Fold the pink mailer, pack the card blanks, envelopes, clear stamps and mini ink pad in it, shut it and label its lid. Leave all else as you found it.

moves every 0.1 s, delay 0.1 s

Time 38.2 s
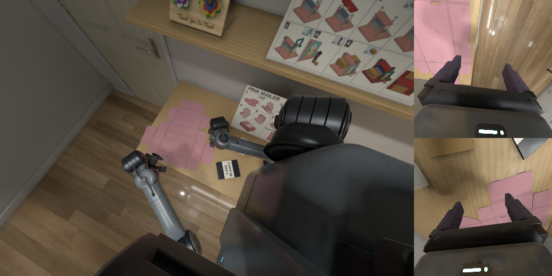C572 R512702312500600500458500409094e584643270 L430685266500600500458500409094e480642192 E435572

hold
R500497500e500497500 L500497500
R500490500e500490500 L500490500e500490500
R500483500e500483499 L500483500e500483500
R500482500e499481499 L499482500e500481500
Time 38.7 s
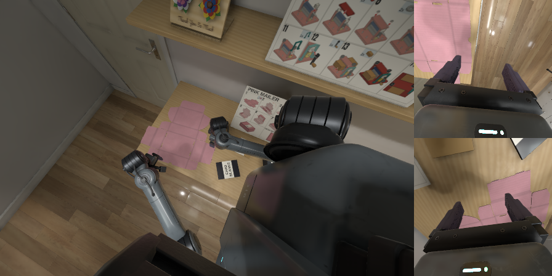C572 R512702312500600500458500409094e584644270 L430685266500600500458500409094e480643192 E435572

R500486500e499485499 L500486500e500484500
R500493500e499492499 L500493500e500492500
R500498500e500498500 L500498500
hold
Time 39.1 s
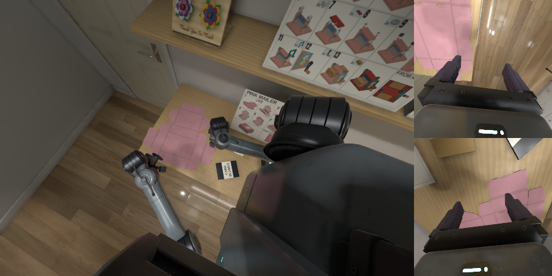C572 R512703312500600500458500409094e583643270 L430685266500600500458500409094e480642192 E435572

hold
hold
R483500487501500502486 L507508480501500502460
R466499474502500504500 L513516461502500504460
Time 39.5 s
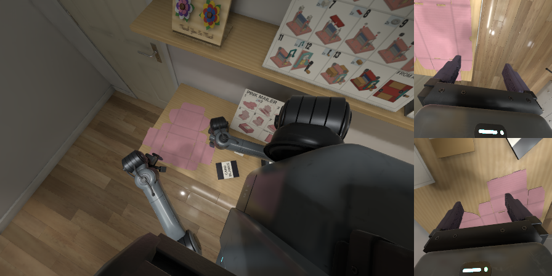C572 R511702311500600500458500409094e583643270 L430685265499600500458500409094e480642191 E435572

R461500466502500504500 L516520451502500505460
R461499470502500504500 L516519454503500505500
R461498471501500504500 L516519455502500505470
R460499468501500504500 L516519454502500505500
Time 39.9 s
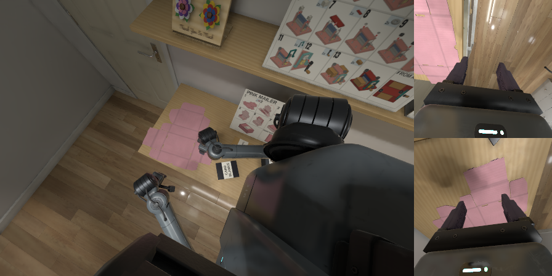C572 R494702298494600504458501409080e579644278 L437694245492600504458500409058e491648171 E435572

R460499469502500505500 L516518454502500505500
R460498470502500505500 L515517458502500505500
R460498469501500504500 L509510474
R463499472501500504500 L502503492
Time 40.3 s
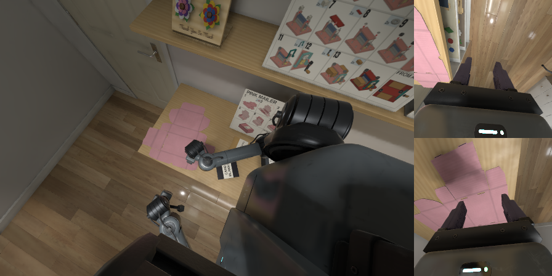C572 R476702284488599507458501409080e567647286 L444701226485599507458500409050e502647149 E435572

R477499484
R493499494 L500500500500500500500
hold
hold
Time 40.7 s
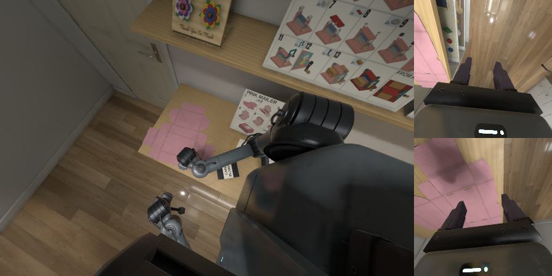C572 R468702278485599507458500409080e558648286 L444701225484598507458500409050e503647146 E435572

E502512
E516510
E542505
E575499
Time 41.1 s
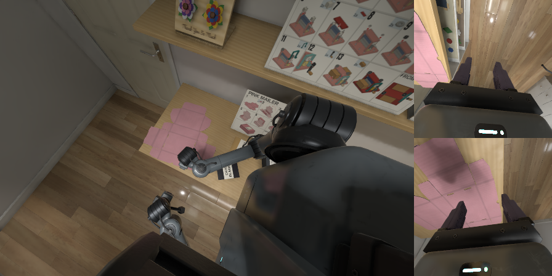C572 R470702279485599508455500411080e560648284 L444701227485598508455500411050e500647146 E437572

E606491
E629483
E641477
E641476
